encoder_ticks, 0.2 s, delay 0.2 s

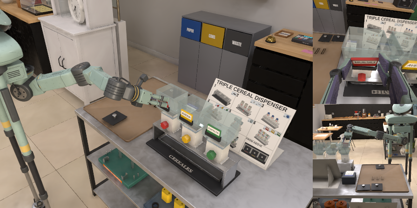R joints 50 108 88 55 137 105 -93, 567 -647 301, 85 -8 -51, -2 -99 11, 59. Torso joints 611. Base. Camera -106 -1322 892, 59 60 -54, 72 -70 0
2612,3282,3052,2669,3602,3247,995,59,611,0,0,2048

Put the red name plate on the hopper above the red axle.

2638,3281,3069,2624,3601,3247,1039,50,611,0,0,2048
